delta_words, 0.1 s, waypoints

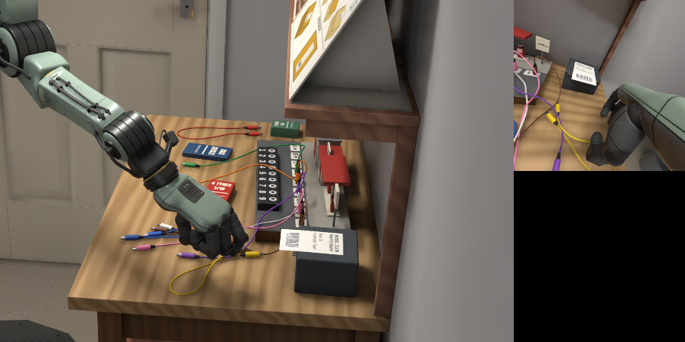R -37 808 1321, 14 98 12, 87 -7 -48, 22, tips 22 28 129, 22 85 131, 8 52 90, -14 49 80. Camera 866, 2 44 90, 100 -5 0

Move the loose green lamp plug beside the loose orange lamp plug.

R down 10 tipaway 0t500500500i500500500m500501500r500500500
